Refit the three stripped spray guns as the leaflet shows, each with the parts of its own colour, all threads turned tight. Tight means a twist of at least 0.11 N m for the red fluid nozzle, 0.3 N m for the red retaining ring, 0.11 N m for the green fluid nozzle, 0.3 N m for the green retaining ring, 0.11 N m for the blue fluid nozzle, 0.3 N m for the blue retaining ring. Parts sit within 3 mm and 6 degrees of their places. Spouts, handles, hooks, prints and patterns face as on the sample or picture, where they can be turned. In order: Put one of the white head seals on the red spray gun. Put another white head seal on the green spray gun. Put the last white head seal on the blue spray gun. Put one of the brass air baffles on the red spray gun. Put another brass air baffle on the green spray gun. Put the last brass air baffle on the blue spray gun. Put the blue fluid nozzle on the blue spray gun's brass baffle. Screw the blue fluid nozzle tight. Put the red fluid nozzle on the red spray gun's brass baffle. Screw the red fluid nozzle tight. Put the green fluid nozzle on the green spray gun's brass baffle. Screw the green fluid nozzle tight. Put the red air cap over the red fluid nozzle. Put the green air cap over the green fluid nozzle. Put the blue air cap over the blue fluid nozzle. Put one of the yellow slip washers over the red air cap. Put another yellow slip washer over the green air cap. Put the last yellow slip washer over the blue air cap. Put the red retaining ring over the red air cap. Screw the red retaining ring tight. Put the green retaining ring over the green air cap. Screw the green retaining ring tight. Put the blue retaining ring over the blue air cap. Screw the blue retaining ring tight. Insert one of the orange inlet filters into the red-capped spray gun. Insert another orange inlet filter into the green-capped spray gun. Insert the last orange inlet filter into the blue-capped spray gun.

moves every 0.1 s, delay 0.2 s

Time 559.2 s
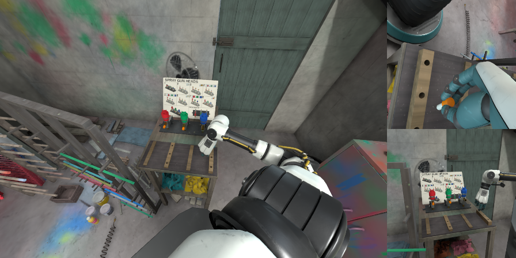C546 R520660366506585552441545433005t515537624i525556625m506559625r490542556l478541551e582604301 E460545

R490506529529500496500
R492505527529500496500
R493504524529500496500
R495504522529500496500
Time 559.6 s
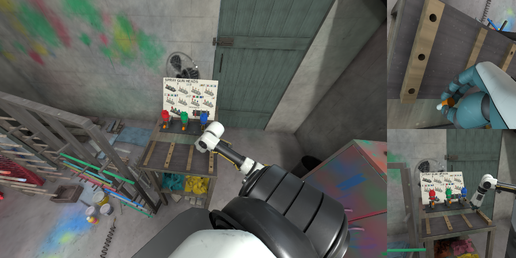C546 R517661379509560579444569454005t515537624i525556625m506559625r490542556l478541551e571619291 E460545

R496504520529500496500
R496503519529500496500
R496503519527500496500m499485492r500501499
R497503519523500496500
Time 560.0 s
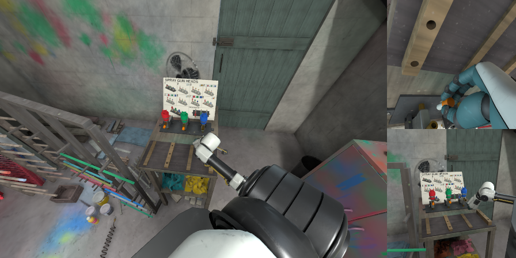C546 R516661388512526596447583484005t515537624i525556625m506559625r490542556l478541551e562627281 E460545

R498503519517500497500
R499502515511499498500
hold
hold
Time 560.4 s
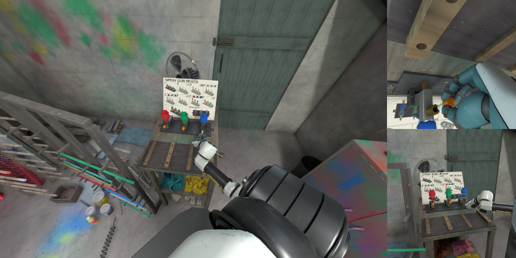C546 R515661396512501599450587505004t515538624i525556625m504558625r490543556l478542551e556630279 E460545

hold
hold
Ri495485493m502485492
hold
R501498500499500500500
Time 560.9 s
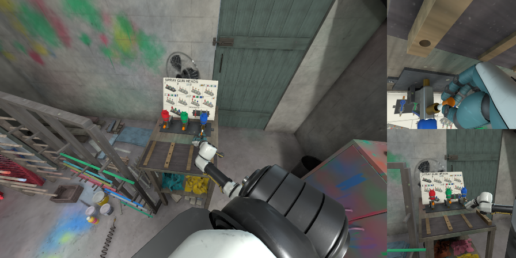C546 R515662396512500599451587506004t515538624i525556625m504559625r490543556l478542551e556630279 E460545

R502497500498499500500i497485494m498485493
R501497502t503524490i498487495m498487494
R500498503t502519493i499490496m498489495
R500498505m499488494
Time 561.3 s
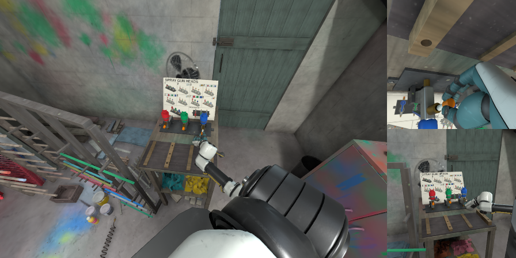C546 R516661397511502599451587504006t514537624i523556625m507560625r490543556l478542551e557629280 E460545

R500498506
R500499506
R500498506
R500498507t503522491i497490496m500487494
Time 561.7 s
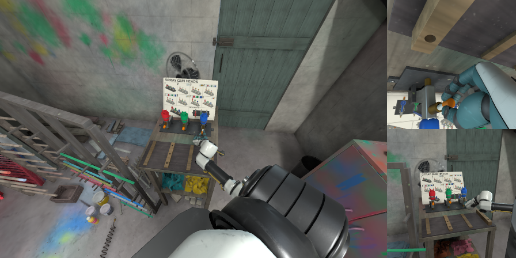C546 R516661398511502599450587504006t514536624i524555625m506559625r490543556l478542551e556629282 E460545

R500498507t504525489i497488495m500486493
R500498507t504527488i497487495m499484493
R501498508500500500500i497487494m499484492
R501498508t504527488
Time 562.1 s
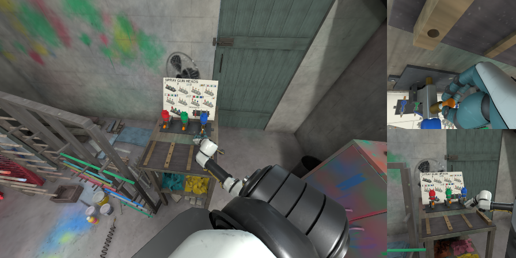C546 R516661401511502599450587504006t515537624i524555625m507560625r490543556l478542551e556629284 E460545

R500498508i496487494
R501498507
R501498507
R501498507
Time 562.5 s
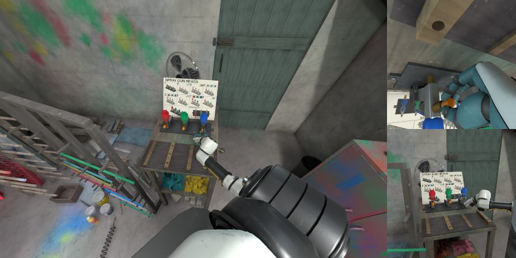C546 R517661404511502599450587504005t515537624i524555625m507560625r490543556l478542551e555628286 E460545

R500498506
R499498499
hold
hold
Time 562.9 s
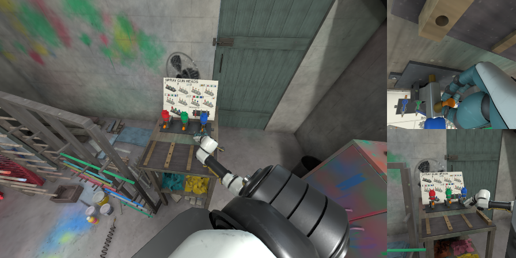C546 R517661405511502599450587503006t514537624i524555625m507560625r490543556l478542551e555628287 E460545

hold
hold
hold
R500498500t503518493i498492497m499489495
Rt501504499i499498499m500497499
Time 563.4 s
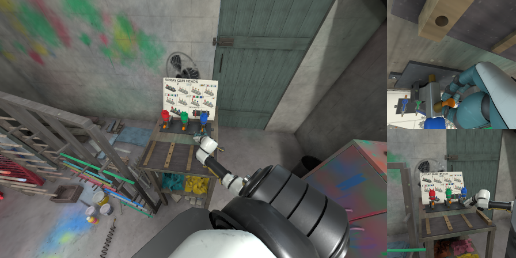C546 R517661404511502599450587504007t514536624i524556625m507560625r490543556l478542551e555628286 E460545

Rt500498500i500502500m500501500
Rt500496500i500503500m500504500
Rt500496500i500504500m500504500
hold
Ri500502500
Rm500498500
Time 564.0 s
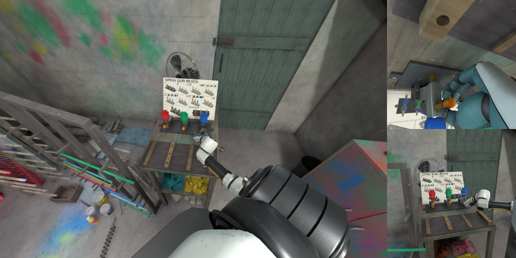C546 R517661404511502599450587504016t514532624i524560625m507565625r490543556l478542551e555628286 E460545

Rt500499500i500502500r500499502l500499501
R499499499r500498504l500499504
Rr500499503l500499503
hold
Rr500500502l501500502
hold
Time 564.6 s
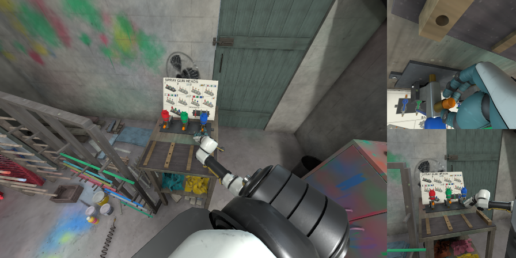C546 R517661404511502599450587504017t514531624i524562625m507563625r490541560l478540554e555628286 E460545

R499495493r500500502
R498490485l500499501
R496483472r500499501
R494477463
R495477462t501499500i499500500r500500501l501500501
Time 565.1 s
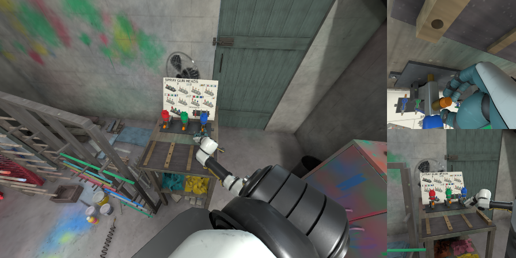C546 R516659399511502599450587504017t514531624i525563625m507564626r490541562l478539556e558628282 E460545

R496481469m499500500r500500502l501500502
R497488482
R498494493r500500502l500500502
R499498499r500500502
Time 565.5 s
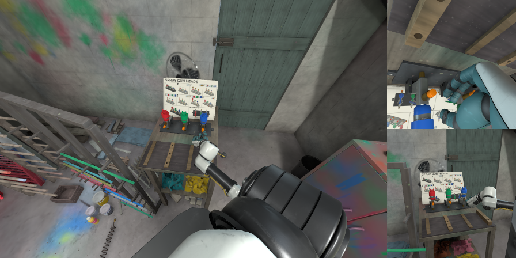C546 R515651388511502599450587504018t515530624i524563625m506563625r490541564l479539558e562629274 E460545

hold
hold
Rt500491500i500509500m500509500
Rt500479500i500521500m500521500
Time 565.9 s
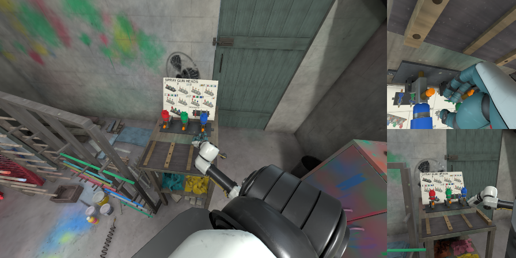C546 R515651387511502599450587504018t515530624i524563625m506563625r490541566l478539559e562629274 E460545

Rt500477500i500523500m500523500
hold
Rt500493500
hold
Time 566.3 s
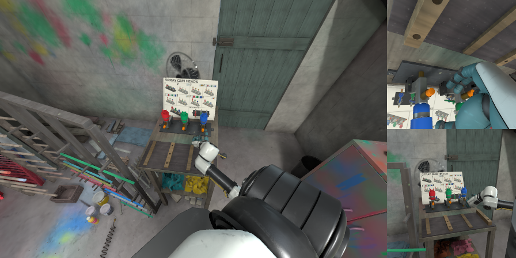C546 R515651387511502599450587504064t515508624i524587625m506587626r490541566l478539559e562629274 E460545

hold
hold
hold
hold
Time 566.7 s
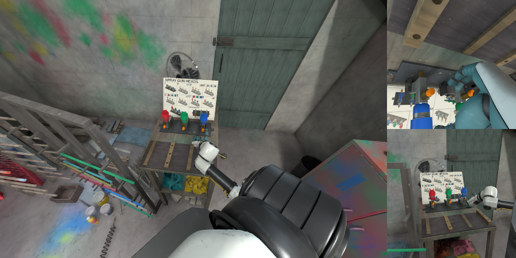C546 R515651387511502599450587504068t515505624i524588625m506588625r490541566l478539559e562629274 E460545

hold
hold
hold
hold
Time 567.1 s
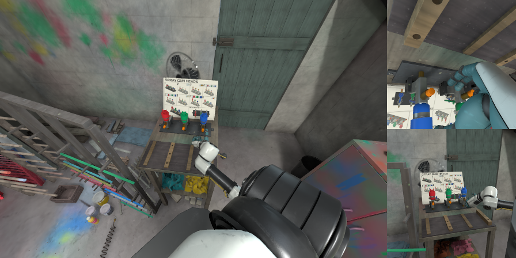C546 R515651387511502599450587504068t515505624i524588625m506588625r490541566l478539559e562629274 E460545

done
